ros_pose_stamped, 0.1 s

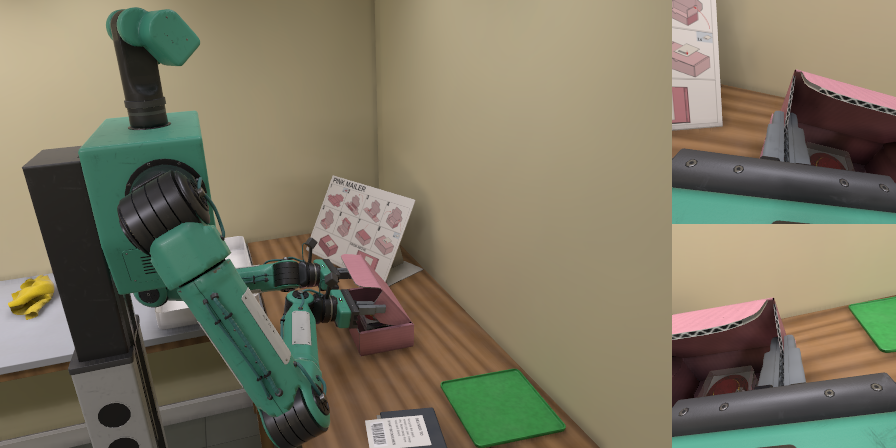R 516 -16 131, 98 -3 -18, -4 -100 -2, 2. L 521 175 136, 99 2 -16, 3 -100 3, 2. Base. Camera 145 -1055 807, 23 90 -37, 96 -27 -5
right_pose: {position: {x: 0.5164, y: -0.0158, z: 0.1312}, orientation: {x: 0.766, y: -0.022, z: 0.642, w: 0.003}}
right_gripper: {position: 0.0022}
left_pose: {position: {x: 0.5207, y: 0.1748, z: 0.1359}, orientation: {x: 0.762, y: 0.019, z: 0.647, w: 0.003}}
left_gripper: {position: 0.0022}
base: {forward: 0.0000, left: 0.0000, turn_left: 0.000}

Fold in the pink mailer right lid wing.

right_pose: {position: {x: 0.5171, y: -0.0153, z: 0.1297}, orientation: {x: 0.765, y: -0.019, z: 0.644, w: 0.008}}
right_gripper: {position: 0.0000}
left_pose: {position: {x: 0.5209, y: 0.1718, z: 0.1356}, orientation: {x: 0.764, y: 0.018, z: 0.645, w: 0.008}}
left_gripper: {position: 0.0223}
